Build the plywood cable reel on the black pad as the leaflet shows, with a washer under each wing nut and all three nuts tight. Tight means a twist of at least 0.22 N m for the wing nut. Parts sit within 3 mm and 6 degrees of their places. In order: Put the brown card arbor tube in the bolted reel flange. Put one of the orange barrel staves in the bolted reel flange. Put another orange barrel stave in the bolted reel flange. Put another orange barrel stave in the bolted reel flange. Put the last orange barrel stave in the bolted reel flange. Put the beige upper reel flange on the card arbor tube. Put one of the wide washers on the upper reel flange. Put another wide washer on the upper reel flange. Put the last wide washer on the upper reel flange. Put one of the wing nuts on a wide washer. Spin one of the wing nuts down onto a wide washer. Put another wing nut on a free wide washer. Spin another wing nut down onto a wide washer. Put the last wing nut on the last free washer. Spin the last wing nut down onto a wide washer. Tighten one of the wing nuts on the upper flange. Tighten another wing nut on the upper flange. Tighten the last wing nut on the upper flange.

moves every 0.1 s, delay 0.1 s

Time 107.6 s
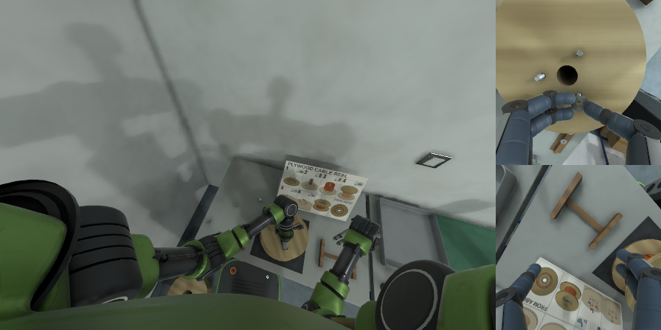C556 R616711297500600500409499458112t500435645i512564647m488564647e544655224 L540724298500600500511500401011t500515629i512487631m488487631e466654268

L499506500
L499506500
L498507500
L498507499
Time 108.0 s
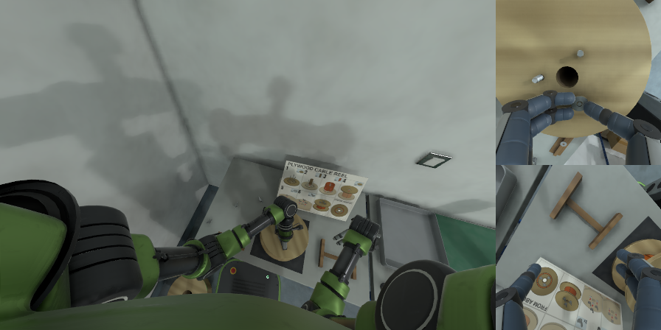C556 R616711297500600500409499458112t500435645i512564647m488564647e544655224 L540726298500600501511501401011t500515629i512487631m488487631e467654268

L499507499
L499506499
L499506499
L499505499
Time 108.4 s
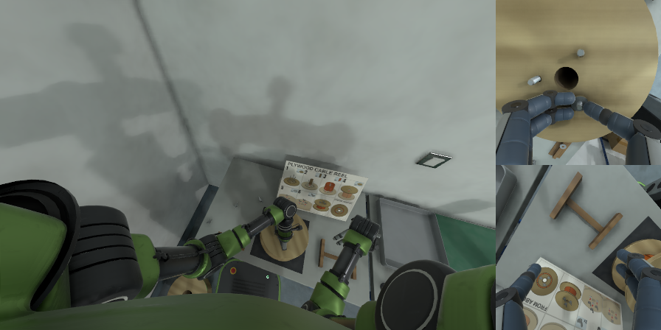C556 R616711297500600500409499458112t500435645i512564647m488564647e544655224 L539728298500600500511500401011t500515629i512487631m488487631e467654269

hold
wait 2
Li500502499
Lt500499500i500501500m500501500
Lt500501500i500499500m500499500
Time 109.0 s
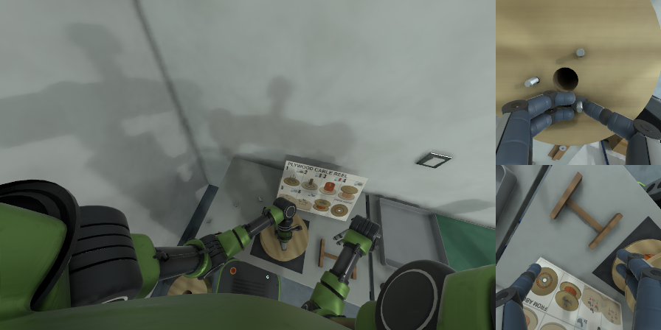C556 R616711297500600500409499458112t500435645i512564647m488564647e544655224 L539729298500600501511501401011t500515629i512487631m488487631e467654269

Lt500502500i500498500m500498500
Lt500504500i500496500m500496500
Lt500508500i500491500m500490500
hold
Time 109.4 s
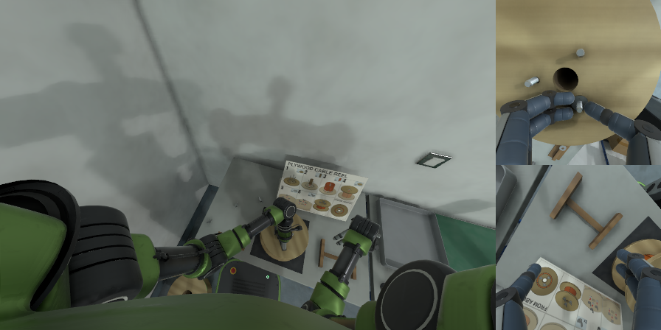C556 R616711297500600500409499458112t500435645i512564647m488564647e544655224 L539729298500600501511501401014t500517630i512486631m488486631e467654269

Lm500494500
hold
hold
L499499499
L499490499
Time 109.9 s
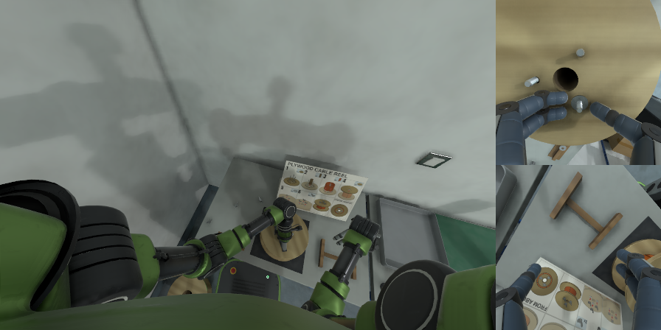C556 R616711297500600500409499458112t500435645i512564647m488564647e544655224 L539729298500600501511501401029t500524630i512478631m488478631e467654269

L497480499
L483475499500503500500
L465477500501507500500
L444487500502509498500
